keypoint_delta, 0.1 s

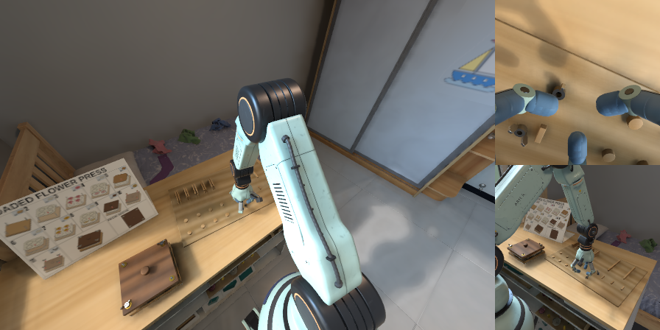R -23 707 453, 0 100 -1, -92 -1 -40, 37, tips 0 -27 132, 23 13 133, -23 13 133. Base. Camera 751, 0 70 72, 100 0 0

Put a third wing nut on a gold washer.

R512504513494500506507500499t500500500i501500500m501500500 B500500500
